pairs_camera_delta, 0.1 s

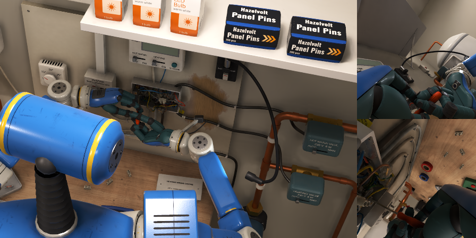R -131 -11 1709, -71 -69 -14, -58 47 66, 0, tips 11 42 123, 17 48 124, 7 46 63. L -122 -21 1722, 80 42 43, -60 46 65, 5, tips 15 -32 124, 16 -61 125, 6 -44 74. Camera 1515, 6 -70 -71

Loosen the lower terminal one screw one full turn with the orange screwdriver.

R: position x=+0 y=+0 z=+0 rotation rx=+0.0 ry=+0.0 rz=+0.0 thumb thumb_x=+9 thumb_y=+21 thumb_z=-9 index index_x=+5 index_y=-21 index_z=-11 middle middle_x=+0 middle_y=-1 middle_z=+0 | L: position x=+0 y=+0 z=+0 grip=-5 thumb thumb_x=+0 thumb_y=-3 thumb_z=+0 index index_x=+0 index_y=+2 index_z=+0 middle middle_x=+0 middle_y=+0 middle_z=+0
